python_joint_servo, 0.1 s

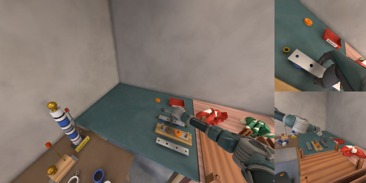R joints 56 49 -75 79 36 -57 69, 642 -306 804, 0 1 -100, 91 -42 -1, 41, tips 15 18 125, 24 74 125, 6 74 125, -10 42 56, -22 42 51. Torso joints 714. Base. Camera 142 -6 1453, 82 -1 -57, -2 -100 0
arm.servo_j([0.985, 0.858, -1.302, 1.379, 0.623, -0.997, 1.198])
arm.gripper.move(0.041)
arm.move_thumb(0.015, 0.018, 0.125)
arm.move_index(0.024, 0.074, 0.125)
arm.move_middle(0.006, 0.074, 0.125)
arm.move_ring(-0.010, 0.042, 0.056)
arm.move_little(-0.022, 0.042, 0.051)
torso.move(0.714)
base.move(0.000, 0.000, 0.000)

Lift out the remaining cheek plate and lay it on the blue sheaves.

arm.servo_j([1.003, 0.876, -1.289, 1.414, 0.639, -1.030, 1.186])
arm.gripper.move(0.053)
arm.move_thumb(0.015, 0.011, 0.125)
arm.move_index(0.024, 0.082, 0.125)
arm.move_middle(0.006, 0.081, 0.125)
arm.move_ring(-0.010, 0.040, 0.059)
arm.move_little(-0.021, 0.039, 0.054)
